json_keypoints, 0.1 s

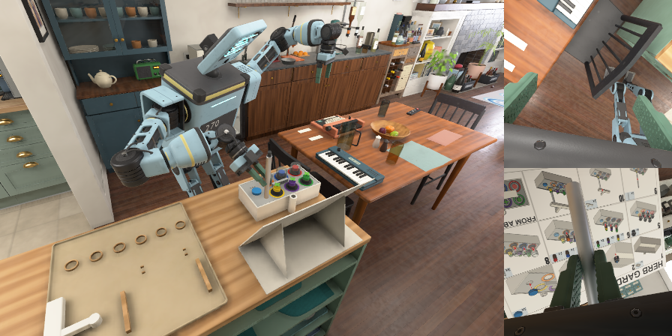R 543 -249 216, 79 8 -61, 6 98 20, 17. L 425 440 389, 0 0 -100, 0 -100 0, 110. Base. Camera 899 -830 756, -47 66 -58, 81 59 1
{"right": {"points": [447.7, -258.5, 288.7, 541.5, -266.9, 212.2, 543.7, -231.2, 219.7]}, "left": {"points": [425.0, 440.2, 508.9, 424.9, 374.9, 389.1, 424.8, 504.9, 388.8]}, "base": [0.0, 0.0, 0.000]}

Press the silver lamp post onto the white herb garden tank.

{"right": {"points": [457.6, -230.8, 282.4, 557.5, -227.9, 215.2, 556.1, -206.9, 217.4]}, "left": {"points": [424.8, 440.0, 508.8, 424.8, 374.6, 389.0, 424.7, 504.6, 388.6]}, "base": [-0.1, -0.2, 0.000]}
